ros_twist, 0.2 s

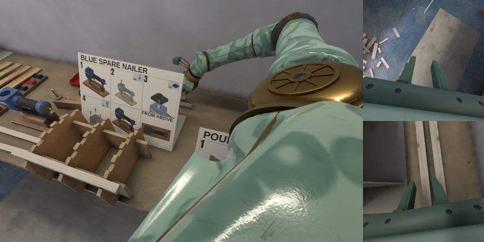R 449 -522 74, 49 22 -84, 40 -92 0, 33. L 342 412 64, 47 33 -82, 58 -82 0, 33. Base. Head -54 52. Camera 90 -61 609, 36 -51 -78, -81 -58 0

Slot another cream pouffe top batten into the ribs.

right_twist: {linear: {x: 0.018, y: 0.018, z: -0.061}, angular: {x: -0.12, y: 0.25, z: -0.26}}
right_gripper: {position: 0.033}
left_twist: {linear: {x: 0.000, y: 0.000, z: 0.000}, angular: {x: 0.00, y: 0.00, z: 0.00}}
left_gripper: {position: 0.033}
cmd_vel: {linear: {x: 0.000, y: 0.000}, angular: {z: 0.00}}
head: {pan: 0.00, tilt: 0.00}
